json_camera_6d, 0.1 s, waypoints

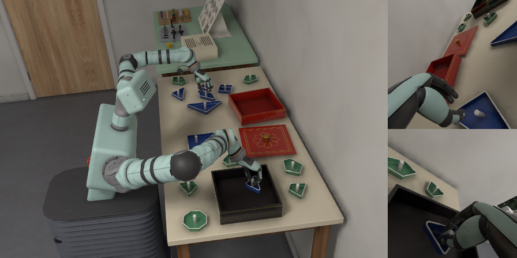R 222 191 1498, 9 82 57, 90 17 -40, 6, tips 13 29 105, 17 47 106, 3 47 106. L 53 -197 2040, 7 82 57, -88 -22 41, 22, tips 13 -22 104, 18 -57 105, 4 -56 105. Base. Camera 1924, -7 -82 -57
{"right": {"position": [0.222, 0.191, 1.498], "rotation": [0.427, -0.546, 0.721, 0.899, 0.174, -0.401], "gripper": 0.006, "thumb": [0.013, 0.029, 0.105], "index": [0.017, 0.047, 0.106], "middle": [0.003, 0.047, 0.106]}, "left": {"position": [0.053, -0.197, 2.040], "rotation": [-0.462, 0.536, -0.707, -0.884, -0.216, 0.414], "gripper": 0.022, "thumb": [0.013, -0.022, 0.104], "index": [0.018, -0.057, 0.105], "middle": [0.004, -0.056, 0.105]}, "base": [0.000, 0.000, 0.000]}

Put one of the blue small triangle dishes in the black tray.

{"right": {"position": [0.223, 0.209, 1.510], "rotation": [0.448, -0.539, 0.714, 0.891, 0.206, -0.404], "gripper": 0.000, "thumb": [0.013, 0.034, 0.104], "index": [0.017, 0.043, 0.104], "middle": [0.003, 0.044, 0.105]}, "left": {"position": [0.053, -0.197, 2.040], "rotation": [-0.459, 0.539, -0.706, -0.885, -0.209, 0.416], "gripper": 0.022, "thumb": [0.013, -0.022, 0.104], "index": [0.018, -0.057, 0.106], "middle": [0.004, -0.056, 0.105]}, "base": [0.000, 0.000, 0.000]}
